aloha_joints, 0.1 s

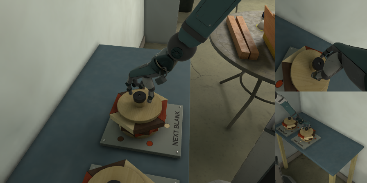R joints 74 30 122 -9 8, 217 -489 154, 8 2 -100, 17 -99 -1, 40, tips 14 9 124, 15 85 126, 6 44 68. Torso joints 759. Base. Camera 590 -130 631, -53 -53 -66, -70 72 -1
[1.299, 0.522, 2.138, -0.160, 0.132, 0.42, 0.014, 0.009, 0.124, 0.015, 0.085, 0.126, 0.006, 0.044, 0.068, 0.759, 0.000, 0.000, 0.000]

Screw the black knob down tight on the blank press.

[1.270, 0.518, 2.138, -0.171, -0.256, 0.40, 0.015, 0.010, 0.124, 0.015, 0.083, 0.126, 0.006, 0.043, 0.073, 0.759, 0.000, 0.000, 0.000]
